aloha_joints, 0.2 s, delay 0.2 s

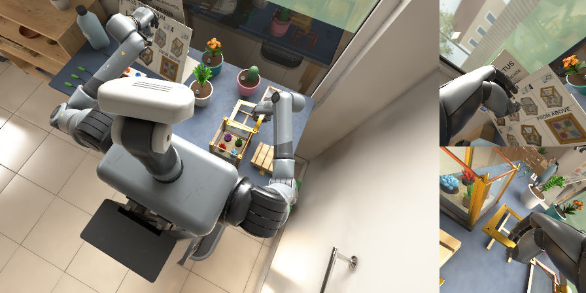R joints 23 18 -22 87 56 -86 -64, 532 -102 920, 1 -6 -100, -6 100 -6, 15, tips 16 32 123, 25 63 125, 6 64 125, -13 42 57. L joints -7 53 10 123 27 -61 29, 554 450 1171, 32 15 -94, -93 -13 -34, 18, tips 16 -30 123, 25 -64 124, 6 -64 125, -13 -40 66. Torso joints 818. Base. Camera -15 -147 1924, 31 14 -94, 47 -88 3
[-0.126, 0.924, 0.170, 2.145, 0.474, -1.069, 0.508, 0.18, 0.016, -0.030, 0.123, 0.025, -0.064, 0.124, 0.006, -0.064, 0.125, -0.013, -0.040, 0.066, 0.398, 0.321, -0.388, 1.520, 0.985, -1.497, -1.124, 0.15, 0.016, 0.032, 0.123, 0.025, 0.063, 0.125, 0.006, 0.064, 0.125, -0.013, 0.042, 0.057, 0.818, 0.000, 0.000, 0.000]

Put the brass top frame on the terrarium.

[-0.127, 0.924, 0.171, 2.146, 0.475, -1.068, 0.508, 0.19, 0.016, -0.029, 0.124, 0.025, -0.065, 0.125, 0.006, -0.063, 0.124, -0.013, -0.040, 0.066, 0.441, 0.343, -0.310, 1.707, 1.030, -1.677, -0.981, 0.01, 0.020, 0.058, 0.113, 0.024, 0.048, 0.120, 0.006, 0.048, 0.118, -0.013, 0.041, 0.057, 0.818, 0.000, 0.000, 0.000]
